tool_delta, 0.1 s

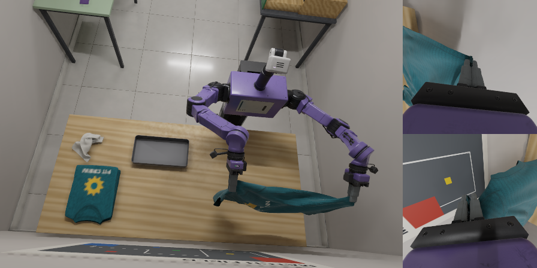R 221 987 165, -3 52 -85, 2 85 52, 9. L 760 1027 134, -3 52 -85, -2 -85 -52, 5. Base. Camera 2479, 9 92 37, 100 -10 0

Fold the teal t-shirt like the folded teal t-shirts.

R500491499504500500492 L501509499496500500501 B500500500
